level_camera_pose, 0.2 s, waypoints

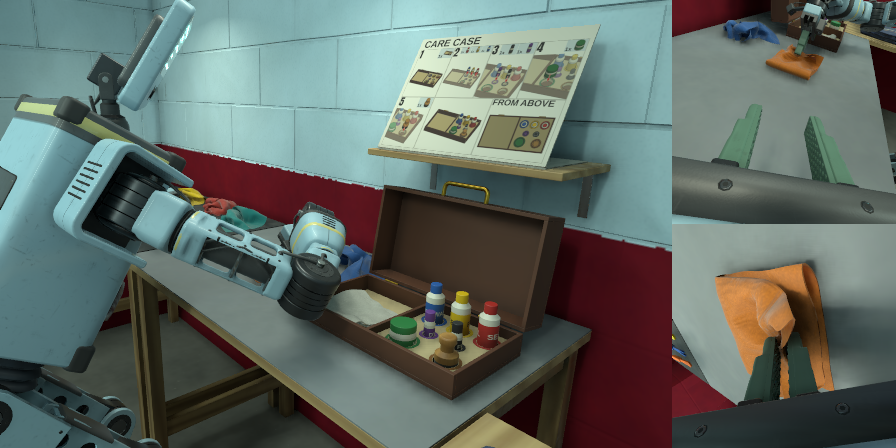R -132 443 1234, -43 76 48, 51 65 -57, 9. L -472 353 1491, 83 25 -50, -52 1 -85, 41. Base. Camera 477, 1 25 97, 100 -3 0
R467611558457576548551565443009 L382588623583525450448501415041 B500500500

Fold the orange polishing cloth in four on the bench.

R467611558456576548551565443015
